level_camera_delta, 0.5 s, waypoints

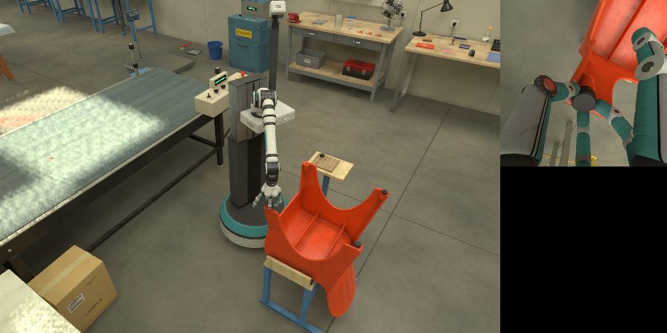R 112 1349 1371, -1 100 0, 48 0 -87, 29, tips 0 -22 146, 90 -29 145, 13 19 146, -13 17 147, -88 -29 146. Base. Camera 1840, 0 62 78, 100 0 0

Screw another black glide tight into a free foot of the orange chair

R501502501500622500485t500512494i501500500m494492495r509490494l500500500 B500500500
